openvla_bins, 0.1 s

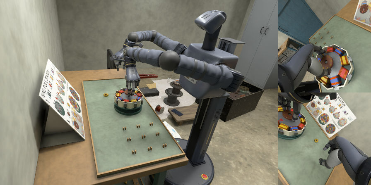R -123 -165 1211, -9 87 48, -73 27 -63, 20, tips 15 22 124, 15 72 126, 6 44 74, -10 40 66, -21 39 59. L -58 -8 1034, -8 87 49, -28 -49 83, 48, tips 15 -14 124, 24 -76 125, 6 -77 125, -10 -42 56, -22 -42 51. Base. Camera 628, 9 -87 -48

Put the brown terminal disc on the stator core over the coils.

128 128 128 128 128 128 52 128 128 128 128 128 128 128 128 128 128 128 128 128 128 128 127 132 130 128 128 128 88 128 128 128 128 128 128 128 128 128 128 128 128 128 128 128 128 128 128
